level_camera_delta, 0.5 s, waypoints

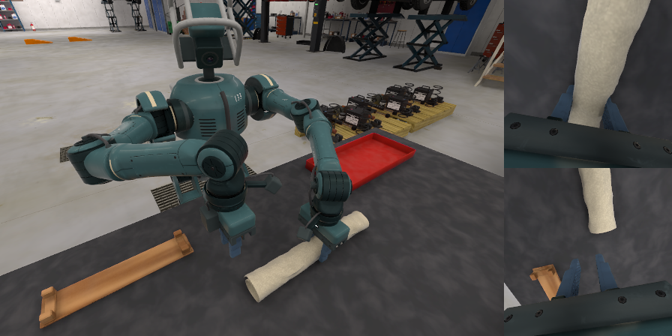R -41 387 290, 0 100 0, 54 0 -84, 26. L 167 508 365, 0 100 -1, -54 1 84, 40. Base. Camera 525, 0 57 82, 100 -1 0

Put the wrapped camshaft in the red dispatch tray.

R500500500 L502465504500500500486 B500500500
